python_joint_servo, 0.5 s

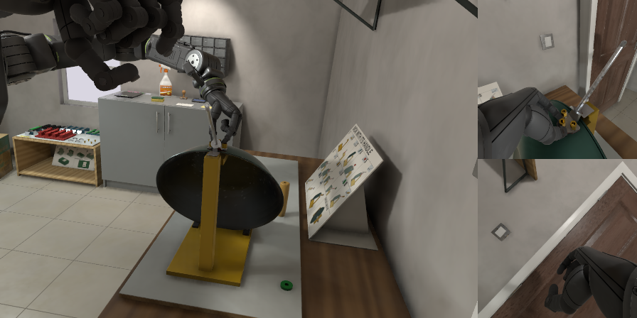R joints 84 63 -56 113 42 -65 50, 602 -278 509, 64 0 -77, 77 0 64, 11, tips 14 23 91, 14 56 92, 5 36 62, -8 34 55, -17 33 50. L joints 112 62 -115 98 114 -38 26, 565 217 315, -10 -51 -85, -98 18 1, 4, tips 10 -27 104, 13 -51 106, 5 -37 57, -8 -35 51, -18 -34 46. Torso joints 783. Base. Camera 701 -531 538, -11 94 -33, 99 15 8
right.servo_j([1.472, 1.102, -0.970, 1.976, 0.734, -1.132, 0.873])
right.gripper.move(0.011)
right.move_thumb(0.014, 0.023, 0.091)
right.move_index(0.014, 0.056, 0.092)
right.move_middle(0.005, 0.036, 0.062)
right.move_ring(-0.008, 0.034, 0.055)
right.move_little(-0.017, 0.033, 0.050)
left.servo_j([1.949, 1.088, -2.012, 1.718, 1.981, -0.657, 0.448])
left.gripper.move(0.004)
left.move_thumb(0.010, -0.027, 0.104)
left.move_index(0.013, -0.051, 0.106)
left.move_middle(0.005, -0.037, 0.057)
left.move_ring(-0.008, -0.035, 0.051)
left.move_little(-0.018, -0.034, 0.046)
torso.move(0.783)
base.move(0.000, 0.000, 0.000)

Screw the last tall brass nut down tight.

right.servo_j([1.472, 1.100, -0.971, 1.974, 0.733, -1.132, 0.873])
right.move_index(0.015, 0.055, 0.092)
right.move_little(-0.018, 0.033, 0.050)
left.servo_j([2.072, 1.094, -2.115, 2.028, 1.064, -0.801, 1.785])
left.gripper.move(0.005)
left.move_thumb(0.012, -0.027, 0.104)
left.move_index(0.013, -0.052, 0.105)
left.move_middle(0.005, -0.037, 0.060)
left.move_ring(-0.008, -0.035, 0.053)
left.move_little(-0.018, -0.033, 0.048)
